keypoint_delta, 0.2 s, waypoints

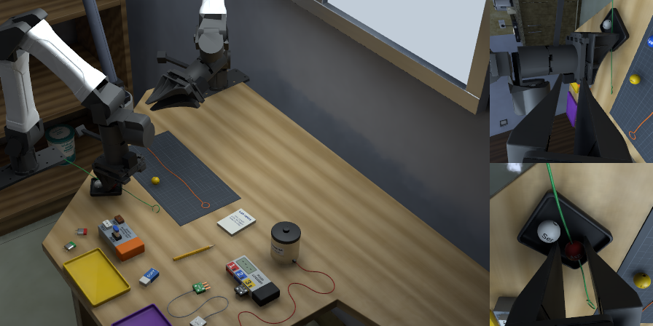R -302 1228 1453, 8 100 -5, 57 0 82, 27. L -202 1070 1562, -66 41 -63, 42 90 14, 20. Camera 1244, 1 62 78, 100 -2 0

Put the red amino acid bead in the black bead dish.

R500500500496500495504500505 L500500500498496499502504501
